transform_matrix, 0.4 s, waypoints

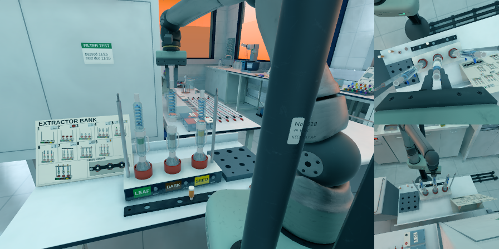R 434 328 453, -17 -1 -98, -7 100 0, 17. Base. Camera -281 272 569, 93 0 -36, 0 -100 1
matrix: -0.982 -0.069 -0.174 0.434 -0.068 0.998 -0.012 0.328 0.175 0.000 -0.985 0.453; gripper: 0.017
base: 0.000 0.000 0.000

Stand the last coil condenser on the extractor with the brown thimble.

matrix: -0.980 -0.090 -0.175 0.429 -0.089 0.996 -0.015 0.332 0.176 0.000 -0.984 0.445; gripper: 0.000
